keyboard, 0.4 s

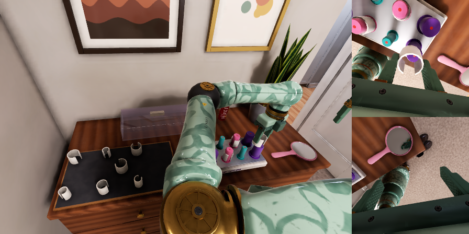R 685 388 484, 0 100 0, 99 0 -10, 110. L 372 492 481, -1 100 -1, 89 1 45, 44. Base. Camera 638, 4 64 77, 100 -6 0

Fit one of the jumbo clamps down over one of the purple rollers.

L> d9 f3 s1 x10
